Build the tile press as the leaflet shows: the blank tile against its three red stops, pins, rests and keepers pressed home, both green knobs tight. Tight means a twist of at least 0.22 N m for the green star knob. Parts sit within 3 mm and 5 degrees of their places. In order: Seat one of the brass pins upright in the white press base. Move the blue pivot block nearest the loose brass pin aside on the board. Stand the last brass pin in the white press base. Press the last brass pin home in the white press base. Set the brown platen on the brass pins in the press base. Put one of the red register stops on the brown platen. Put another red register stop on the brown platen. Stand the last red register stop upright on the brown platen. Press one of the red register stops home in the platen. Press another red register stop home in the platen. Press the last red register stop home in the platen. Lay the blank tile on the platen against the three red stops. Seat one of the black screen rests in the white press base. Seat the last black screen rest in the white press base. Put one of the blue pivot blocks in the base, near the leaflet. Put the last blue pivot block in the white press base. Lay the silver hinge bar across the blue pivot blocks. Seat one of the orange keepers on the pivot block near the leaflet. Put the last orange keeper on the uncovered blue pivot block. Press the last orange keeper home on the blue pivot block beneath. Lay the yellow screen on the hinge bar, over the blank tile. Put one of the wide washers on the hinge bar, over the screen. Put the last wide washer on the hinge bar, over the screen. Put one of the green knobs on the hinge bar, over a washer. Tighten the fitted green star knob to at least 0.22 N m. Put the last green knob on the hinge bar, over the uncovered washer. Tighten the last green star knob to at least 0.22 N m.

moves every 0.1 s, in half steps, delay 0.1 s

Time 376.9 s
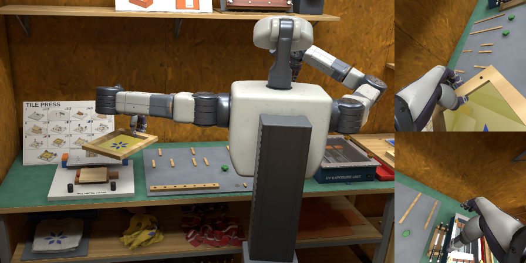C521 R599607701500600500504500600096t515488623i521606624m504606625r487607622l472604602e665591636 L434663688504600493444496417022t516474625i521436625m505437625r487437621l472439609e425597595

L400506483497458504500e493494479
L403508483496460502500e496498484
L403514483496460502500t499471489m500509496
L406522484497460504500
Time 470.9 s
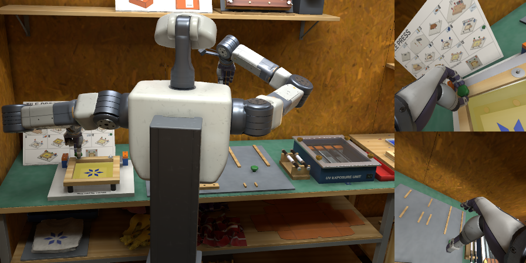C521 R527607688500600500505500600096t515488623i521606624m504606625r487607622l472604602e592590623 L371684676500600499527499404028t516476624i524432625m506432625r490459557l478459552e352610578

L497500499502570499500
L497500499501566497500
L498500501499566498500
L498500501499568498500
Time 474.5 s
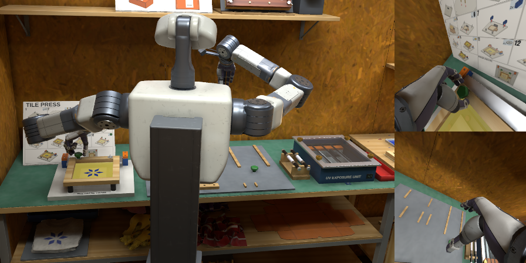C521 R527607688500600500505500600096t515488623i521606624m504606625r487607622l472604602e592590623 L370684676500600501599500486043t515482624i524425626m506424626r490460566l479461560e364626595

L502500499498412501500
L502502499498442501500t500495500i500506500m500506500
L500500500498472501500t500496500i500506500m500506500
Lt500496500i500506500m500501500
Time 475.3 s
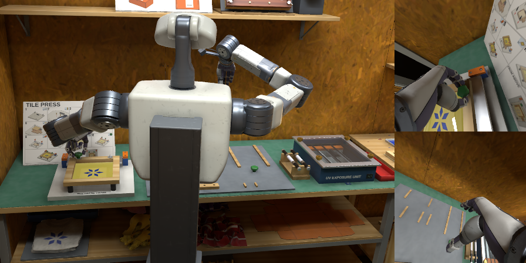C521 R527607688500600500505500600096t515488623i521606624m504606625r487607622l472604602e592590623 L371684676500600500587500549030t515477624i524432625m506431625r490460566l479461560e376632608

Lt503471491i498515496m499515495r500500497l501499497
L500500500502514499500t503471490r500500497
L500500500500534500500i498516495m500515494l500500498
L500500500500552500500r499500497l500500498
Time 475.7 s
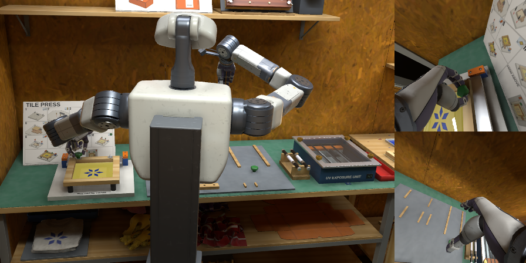C521 R527607688500600500505500600096t515488623i521606624m504606625r487607622l472604602e592590623 L371684676500600500589500546028t515475624i524432625m506432625r491460562l479460556e376632607

L500500500500558500500
L500500500500560500500t502471490r500500497l500499498
L500500500500560500500e459474461
L500500500500560500500r500499498l500499498
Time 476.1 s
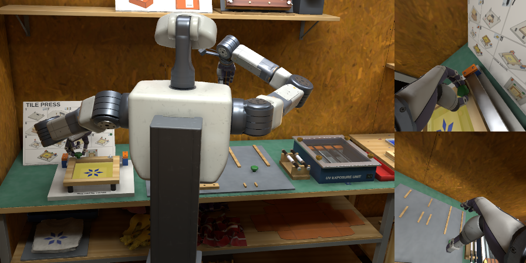C521 R527607688500600500505500600096t515488623i521606624m504606625r487607622l472604602e592590623 L371684676500600500599500512027t516475624i524432625m506432625r490460559l479460554e370630601

L500500500499560498500
L500500500499560498500
L500500500500560500500t501471490r500499499l500499499
L500500500502558499500
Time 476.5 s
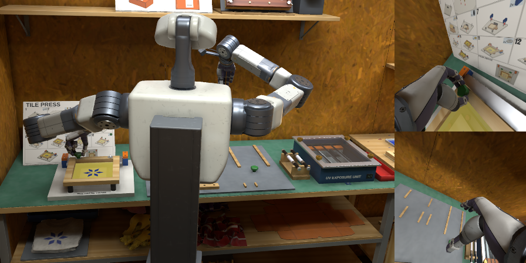C521 R527607688500600500505500600096t515488623i521606624m504606625r487607622l472604602e592590623 L371684676500600499596500472027t517475624i524432625m506432625r490459557l478459552e362624593

L500500500502558499500
L500500500500560500500m499514495r499499499
L500500500500560500500
L500500500500560500500
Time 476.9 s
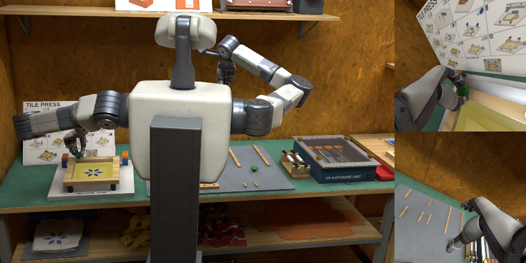C521 R527607688500600500505500600096t515488623i521606624m504606625r487607622l472604602e592590623 L371684676500600500578500437027t517475624i524432625m506432625r490458556l478458551e357619585

L500500500502560499500t498471490
L500500500502550499500
L500498500502538499500
L500500500500526500500t496471489m501513495r500499500
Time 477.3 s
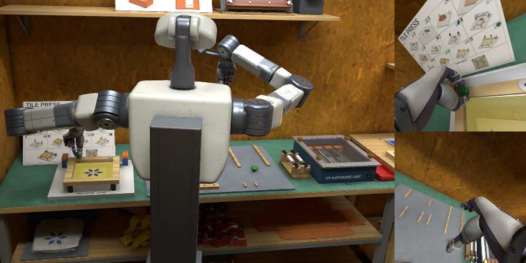C521 R527607688500600500505500600096t515488623i521606624m504606625r487607622l472604602e592590623 L371684676500600500549500413027t519475624i524432625m505433625r489457556l478458551e353613579

L500500500500522500500
L502500499500520500500
L502500499500520500500t494471489
L500500500500500500500
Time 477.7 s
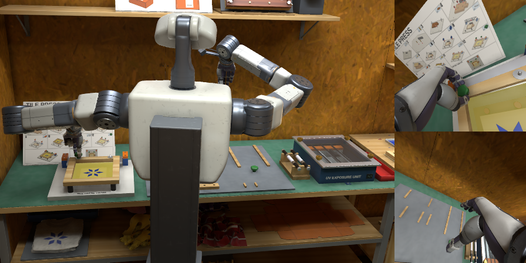C521 R527607688500600500505500600096t515488623i521606624m504606625r487607622l472604602e592590623 L371684676500600500535500406027t519475624i524432625m506433625r490457556l478458551e352611578

hold
hold
hold
Lt494471490
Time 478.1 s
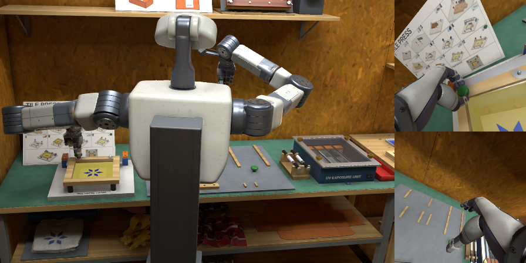C521 R527607688500600500505500600096t515488623i521606624m504606625r487607622l472604602e592590623 L371684676500600500535500406027t518475624i524432625m506433625r490457556l478458551e352612578

Lt496473491i498515496m500513495
Lt496486496i499507498m500506498
L500498500t500501500i500499500m500499500
Lt500502500i500498500m500498500
L500496500t500504500i500496500m500496500
L500496500t498508500i500491500m500491500r500502502l500501502
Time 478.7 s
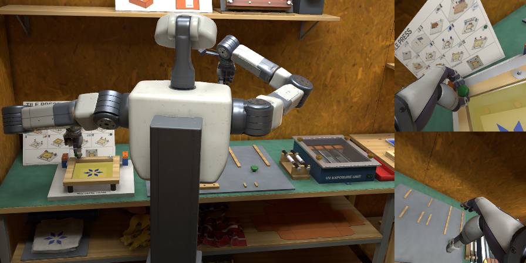C521 R527607688500600500505500600096t515488623i521606624m504606625r487607622l472604602e592590623 L371684676500600500535500406032t519477624i525430625m506431625r490457556l478458551e352611578

L500496500t497508500i499492500r500502504l500501503
Lt497505500i499496500m501495500r500502507l501502505
Lt498501500l501501503
Ll501502503
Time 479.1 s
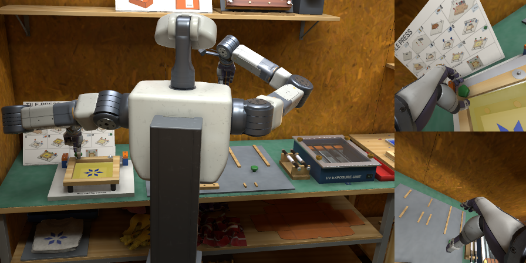C521 R527607688500600500505500600096t515488623i521606624m504606625r487607622l472604602e592590623 L371684676500600500535500406047t516485624i524422625m506423625r490459561l478460555e352611578

Lr500500502l501501503
Lr500500502
Lr500500502
Ll500500501
L499500498l500500501
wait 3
L500488500
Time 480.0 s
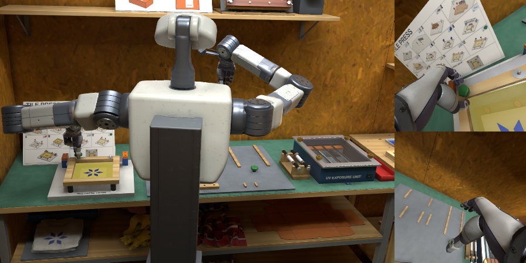C521 R527607688500600500505500600096t515488623i521606624m504606625r487607622l472604602e592590623 L370684676500600500535500406046t515484624i524423625m507423625r490459566l479461559e352611577

L500476500
L498466501
L500468500
L500478500
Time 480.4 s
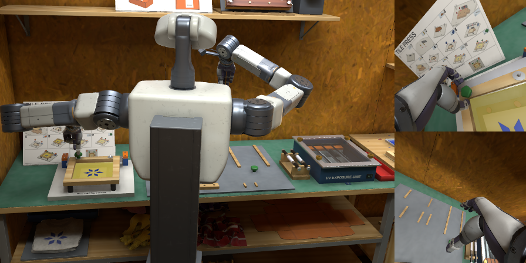C521 R527607688500600500505500600096t515488623i521606624m504606625r487607622l472604602e592590623 L370679676500600500535500406046t515484624i524423625m507423625r490459566l479461559e352610577

hold
hold
hold
B501497500
B503488500
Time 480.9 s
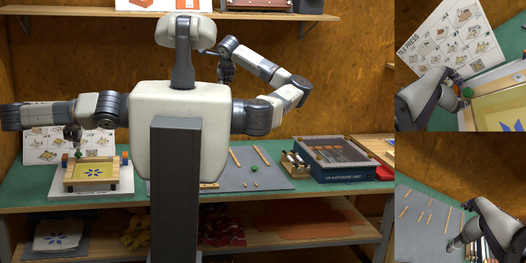C521 R527607688500600500505500600096t515488623i521606624m504606625r487607622l472604602e592590623 L370677676500600500535500406046t515484624i524423625m507423625r490459566l479461559e351608576

B505476500
B508463501
L510496502 B510452501
B512444501
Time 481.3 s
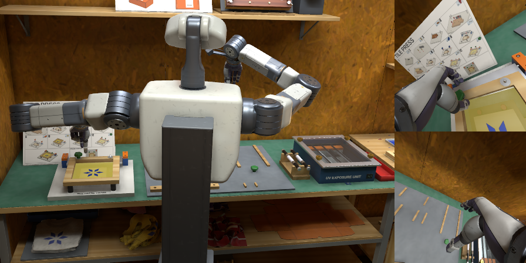C521 R537607690501600500505500600096t515488623i521606624m504606625r487607622l472604602e601590625 L381678678501600500535500406046t515484624i524423625m507423625r490459566l479461559e360608578

B513439500
B513437501
B513438501
B513443501
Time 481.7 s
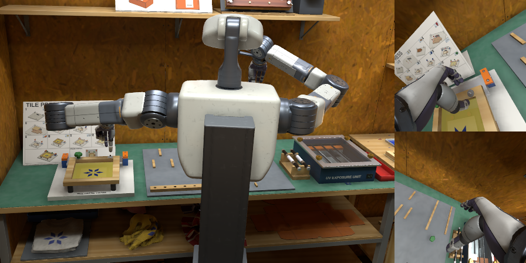C521 R564607694500600500504500600096t515488623i521606624m504606625r487607622l472604602e626590629 L408677682500600500535500406046t515484624i524423625m507423625r490459566l479461559e386609582

B511449501
B508458501
B507468500
B505481500
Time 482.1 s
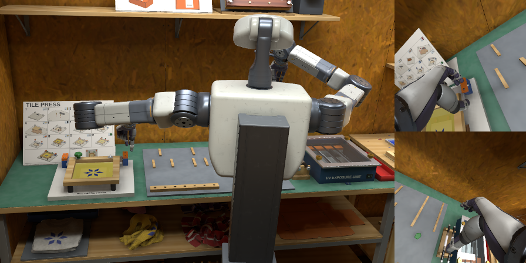C521 R585608698500600500504500600096t515488623i521606624m504606625r487607622l472604602e648590633 L429677685500600500535500406046t515484624i524423625m507423625r490459566l479461559e408609585

hold
hold
hold
hold
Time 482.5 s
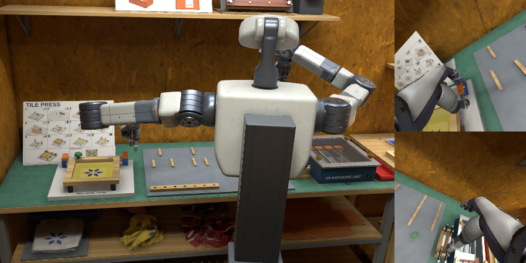C521 R587607699500600500504500600096t515488623i521606624m504606625r487607622l472604602e653590634 L431677686500600500535500406046t515484624i524423625m507423625r490459566l479461559e413609586

hold
hold
hold
hold
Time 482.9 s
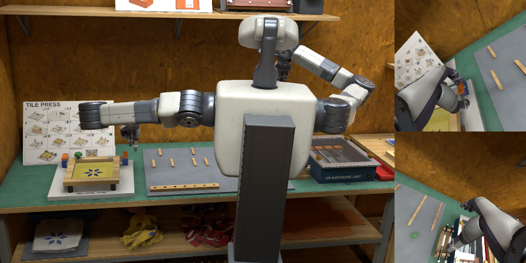C521 R588607699500600500504500600096t515488623i521606624m504606625r487607622l472604602e653590634 L432677686500600500535500406046t515484624i524423625m507423625r490459566l479461559e413609586

hold
hold
hold
L528498501500506500500
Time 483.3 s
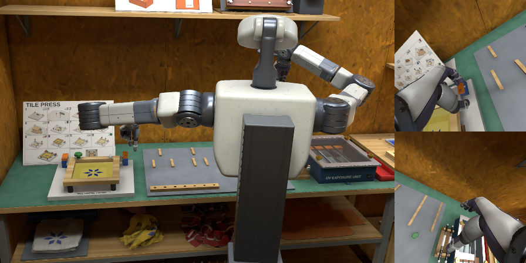C521 R587607699500600500504500600096t515488623i521606624m504606625r487607622l472604602e653590634 L431677686500600500535500406046t515484624i524423625m507423625r490459566l479461559e413609586

L557498501498512501500
L590500504498520501500
L609502506499524503500
L623502505499526503500
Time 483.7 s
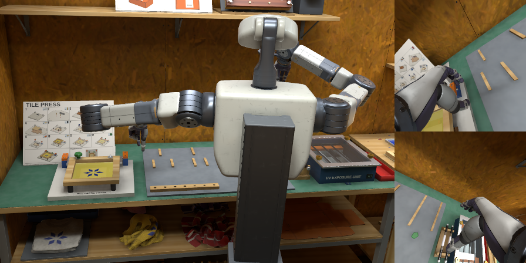C521 R587607699500600500504500600096t515488623i521606624m504606625r487607622l472604602e653590634 L443677686499600499527499404046t515484624i524423625m507423625r490459566l479461559e414611588

L624502504498526501500
L624504504498526501500
L626506503498526501500
L624508504499526503500e541540555
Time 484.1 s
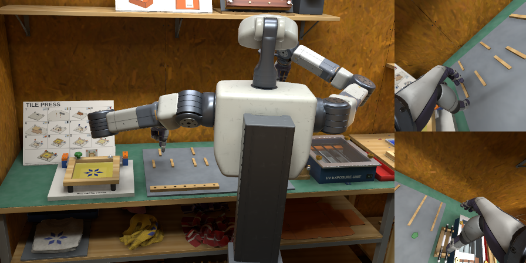C521 R588607699500600500504500600096t515488623i521606624m504606625r487607622l472604602e653590634 L467678687498600499510499400046t515484624i524423625m507423625r490459566l479461559e419619596

L624508504498526501500
L624508504498528501500
L624510504498528501500
L623510505499526503500
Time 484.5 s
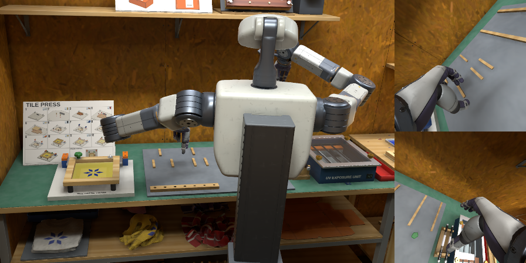C521 R587607699500600500504500600096t515488623i521606624m504606625r487607622l472604602e653590634 L491679688496600498491498400046t515484624i524423625m507423625r490459566l479461559e427627607

L624510504498526501500
L624512504498526501500e570528560
L623514505498526501500
L623514505499526503500
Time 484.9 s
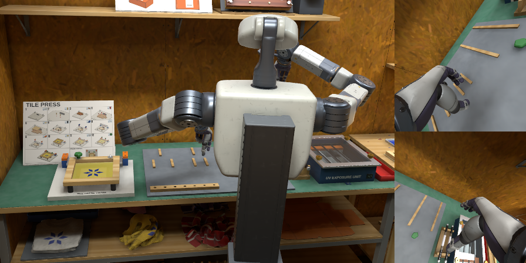C521 R587607699500600500504500600096t515488623i521606624m504606625r487607622l472604602e653590634 L515682688495600498474496403046t515484624i524423625m507423625r490459566l479461559e440634618

L624514504498526501500
L624518504498526501500
L623520505498526501500
L624522504499528503500e592508542
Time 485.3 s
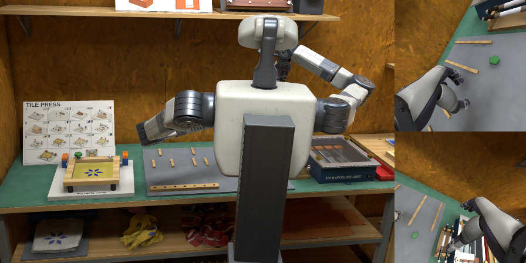C521 R587607699500600500504500600096t515488623i521606624m504606625r487607622l472604602e653590634 L539685689493600497458495409046t515484624i524423625m507423625r490459566l479461559e456639628

L622524504498528501500e594504536
L616528505498526501500e593504530
L608532504500524500500e593506521
L590528502500520500500e577504513
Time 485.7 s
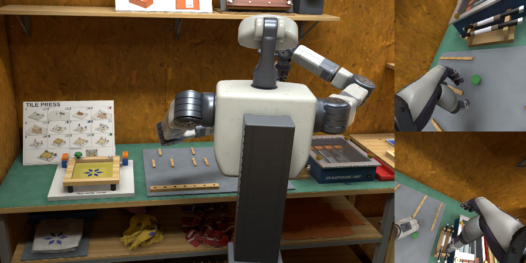C521 R588607699500600500504500600096t515488623i521606624m504606625r487607622l472604602e653590634 L562690690491600497442492419046t515484624i524423625m507423625r490459566l479461559e475640635

L564524500500514500500e558502508
L534514500
R498500501
hold
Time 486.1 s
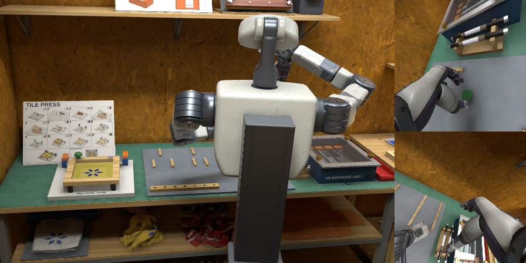C521 R588607699500600500504500600096t515488623i521606624m504606625r487607622l472604602e653590634 L574694691490600498436492424046t515484624i524423625m507423625r490459566l479461559e487641637

hold
hold
hold
L489508497503504492500
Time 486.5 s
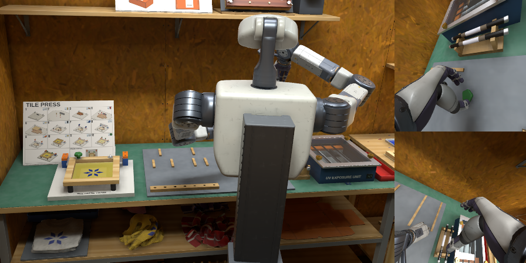C521 R587607699500600500504500600096t515488623i521606624m504606625r487607622l472604602e653590634 L574694691491600498436493424046t515484624i524423625m507423625r490459566l479461559e487641637

L480516492503508485500
L478522493503508485500
L488522495502506490500
L496524497500502496500
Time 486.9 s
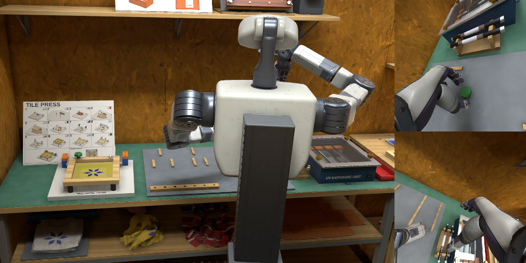C521 R587607699500600500504500600096t515488623i521606624m504606625r487607622l472604602e653590634 L571697690499600500432499426046t515484624i524423625m507423625r490459566l479461559e482643635

L500522500
L501516502
hold
hold
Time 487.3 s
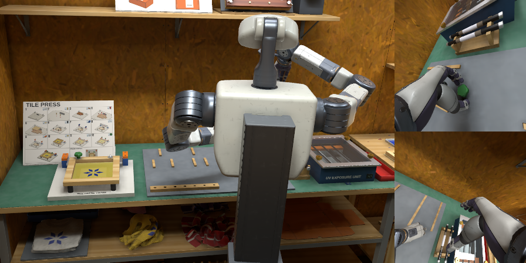C521 R588607699500600500504500600096t515488623i521606624m504606625r487607622l472604602e653590634 L571701690500600500432500427046t515484624i524423625m507423625r490459566l479461559e481645633

Lt500495500i500505500m500505500
hold
Li500505500m500505500
Lt500496500i500505500m500505500
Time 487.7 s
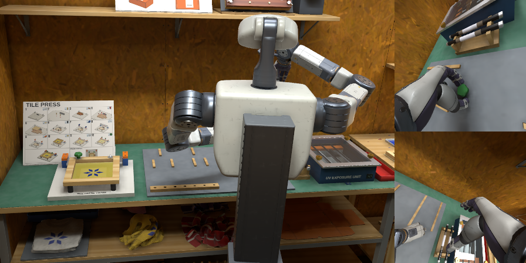C521 R587607699500600500504500600096t515488623i521606624m504606625r487607622l472604602e653590634 L571701689500600500432500427038t515480624i524427625m507427625r490459566l479461559e481645633

Lt499496500i500505500m500505500
Li500505500m500505500
Lt500501500i500501500m500505500
Lt501495499i500502499m500502499
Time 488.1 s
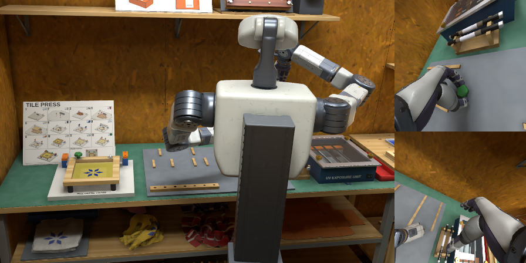C521 R587607699500600500504500600096t515488623i521606624m504606625r487607622l472604602e653590634 L571701689500600500432500427031t515478625i524432626m507432626r490459566l479461559e481645633

Lt502484496i499506498m499506497r500500498l500499498
Lt502475493i499510497m499509496r500500497l501500497
Lt502475493i498511497m499510496l501500497
Li498512497m500511496r500500497l501499498
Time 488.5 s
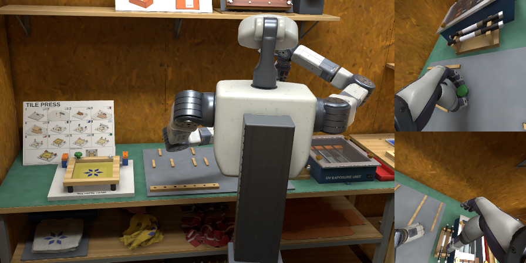C521 R587607699500600500504500600096t515488623i521606624m504606625r487607622l472604602e653590634 L571701690500600500432500427028t515476624i524432625m506432625r490459563l479461557e481645633

Lr500500497l501500498
Ll500500498
Lr500500497l500500498
hold
L502492499r500499497l500499498
L502482499
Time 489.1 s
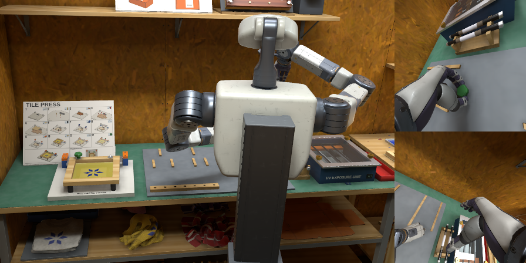C521 R587607699500600500504500600096t515488623i521606624m504606625r487607622l472604602e653590634 L571701690500600500432500427028t515476624i523432625m506433625r490459559l479460554e481645633

L484466499500494500500
L456454498500482500500t501477493r500499498l500499499
L424448497500470500500
L402452495500464500500
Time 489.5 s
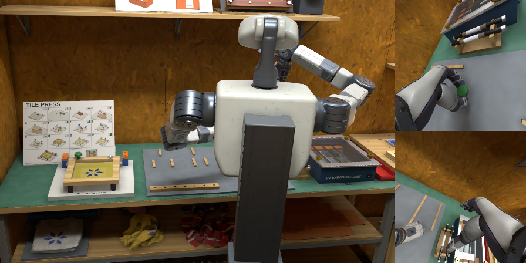C521 R588607699500600500504500600096t515488623i521606624m504606625r487607622l472604602e653590634 L568695689500600500435500424028t515476624i523432625m506432625r490459557l478459552e478644633

L389458495500460500500e417490476
L382464495500460500500
L382470495500460500500
L379474494498458501500
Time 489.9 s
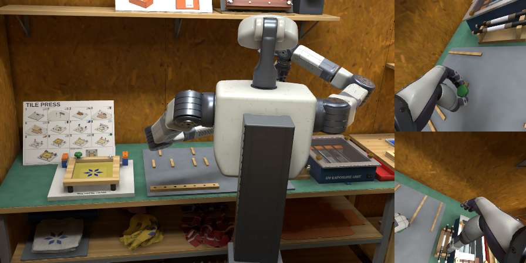C521 R587607699500600500504500600096t515488623i521606624m504606625r487607622l472604602e653591634 L547686688500600501457501410028t515476624i523432625m506432625r490458556l478459551e462643628

L380478496498458501500
L377482495498458501500e428480459
L377484495500460500500e430476458
L377484495500460500500e434474456
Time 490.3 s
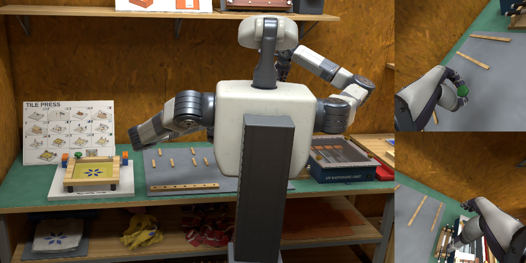C521 R587607699500600500504500600096t515488623i521606624m504606625r487607622l472604602e653590634 L524682687500600500483500401028t515476624i523432625m506432625r490458556l478459551e448640620

L377486495498460501500e440474455
L377488495498460501500e443470456
L377490495498460501500
L377492495501458502500
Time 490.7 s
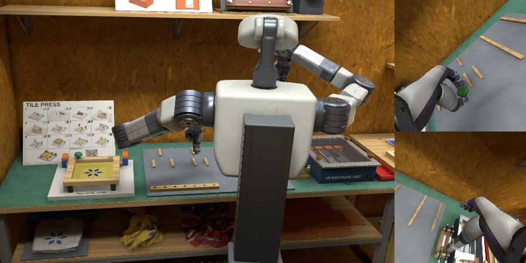C521 R587607699500600500504500600096t515488623i521606624m504606625r487607622l472604602e653590634 L500679686501600500511500401028t515476624i523432625m506432625r490458556l478459551e435635611

L377492495501458502500
L377492495500460500500
L377492495500460500500
L379496494498460501500
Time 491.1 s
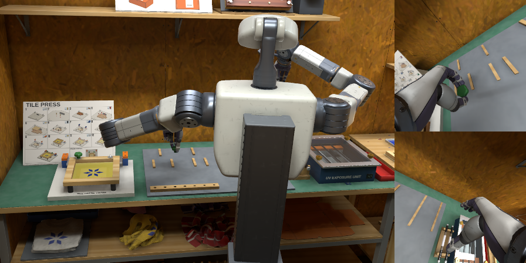C521 R587607699500600500504500600096t515488623i521606624m504606625r487607622l472604602e653590634 L476677685500600500537500407028t515476624i523432625m506432625r490458556l478459551e426629602

L379498494498460501500e469462467
L377498495498458501500
L377498495501458502500
L377500495501460502500
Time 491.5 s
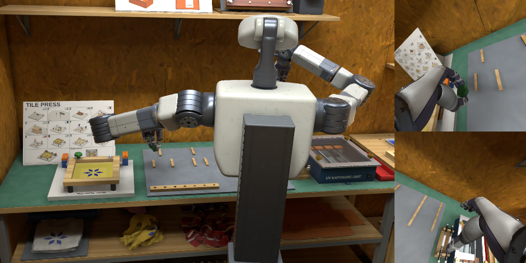C521 R587607699500600500504500600096t515488623i521606624m504606625r487607622l472604602e653590634 L452676684500600500561499421028t515476624i523432625m506432625r490458556l478459551e420622596

L375500494500460500500
L376502493500458500500
L379504494500458500500
L382508495501460502500
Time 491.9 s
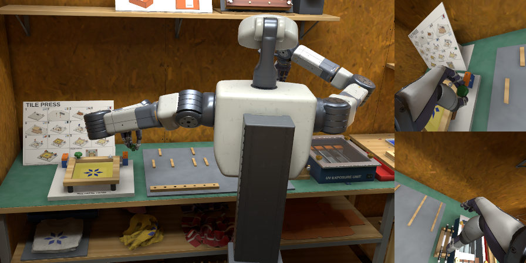C521 R587607699500600500504500600096t515488623i521606624m504606625r487607622l472604602e653590634 L428677683501600500580499441028t515476624i523432625m506432625r490458556l478459551e417618591

L396510496500466500500
L421514496498474501500
L449510498498482501500e502498508
hold
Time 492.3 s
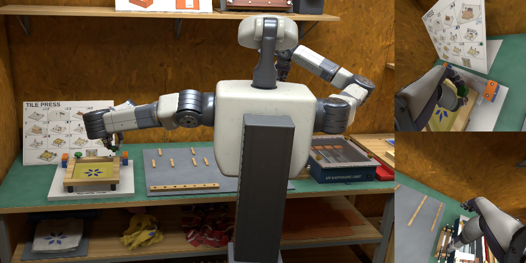C521 R587607699500600500504500600096t515488623i521606624m504606625r487607622l472604602e653590634 L408678682501600500592499461028t515476624i523432625m506432625r490458556l478459551e416617591

L494500501501498502500
hold
hold
hold
